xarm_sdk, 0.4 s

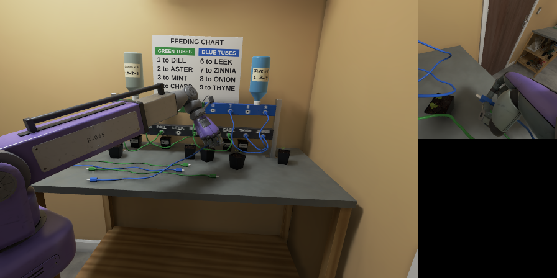R 664 -232 128, 42 -14 -90, -61 -78 -16, 0, tips 18 36 105, 19 58 103, 7 31 74, -8 28 69, -16 29 62. Base. Camera -117 -544 402, 88 39 -28, 42 -91 3
arm.set_servo_cartesian([663.8, -231.6, 127.7, -169.9, -24.6, -42.3])
arm.set_gripper_position(0)
arm.move_thumb(18.2, 36.2, 104.8)
arm.move_index(19.4, 57.6, 102.5)
arm.move_middle(7.4, 31.4, 74.0)
arm.move_ring(-7.7, 28.2, 69.5)
arm.move_little(-16.4, 28.9, 62.0)
base.move(0.0, 0.0, 0.0)

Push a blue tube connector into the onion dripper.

arm.set_servo_cartesian([702.8, -199.8, 168.2, -164.7, -23.7, -27.9])
arm.set_gripper_position(4)
arm.move_thumb(19.9, 54.6, 91.1)
arm.move_index(23.0, 40.4, 89.9)
arm.move_middle(7.4, 31.4, 73.9)
arm.move_ring(-8.0, 28.1, 66.7)
arm.move_little(-15.3, 29.4, 64.3)
